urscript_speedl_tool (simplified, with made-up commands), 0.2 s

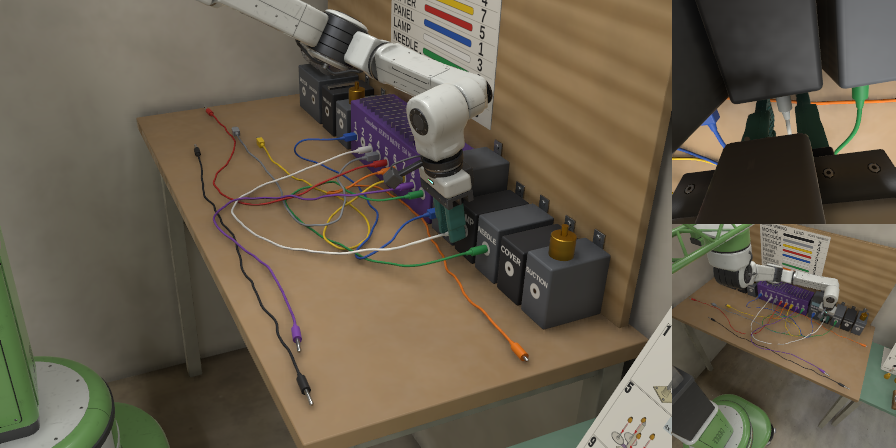R 191 651 1172, 18 98 7, 38 0 -93, 24. Base. Camera 1553, -1 48 88, 100 2 0

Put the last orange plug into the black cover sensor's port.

speedl(in_tool([-0.016, 0.009, -0.103, -0.01, 0.00, 0.04]), a=5)
rq_move(189)
set_base([0.000, 0.000, 0.00])
